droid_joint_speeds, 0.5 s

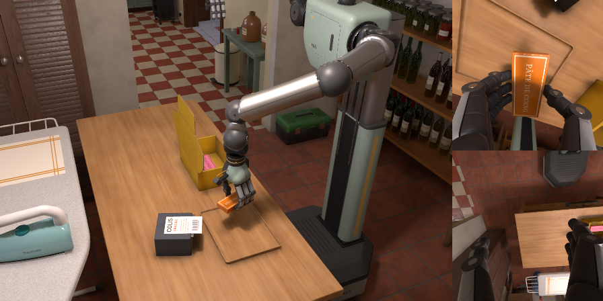R joints 4 140 -6 102 -76 49 14, 381 -519 471, 0 0 -100, 0 100 0, 126, tips 0 -75 145, 23 74 147, 0 74 147, -23 74 147. L joints 95 35 -121 71 -65 13 -121, 617 316 99, -1 -1 -100, 36 -93 0, 47, tips 0 33 145, 23 -32 147, 0 -32 147, -23 -32 147. Torso joints 815. Base. Camera 1056 1325 998, -31 -78 -54, -93 37 0

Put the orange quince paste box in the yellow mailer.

[0.00, 0.00, 0.00, 0.00, 0.00, 0.00, 0.00, 0.00, 0.000, 0.000, 0.000, 0.000, 0.000, 0.000, 0.000, 0.000, 0.000, 0.000, 0.000, 0.000, -0.05, -0.12, 0.26, 0.17, -0.17, -0.17, 0.97, 0.74, 0.000, 0.000, 0.000, 0.000, 0.000, 0.000, 0.000, 0.000, 0.000, 0.000, 0.000, 0.000, 0.000, 0.000, 0.000, 0.000]
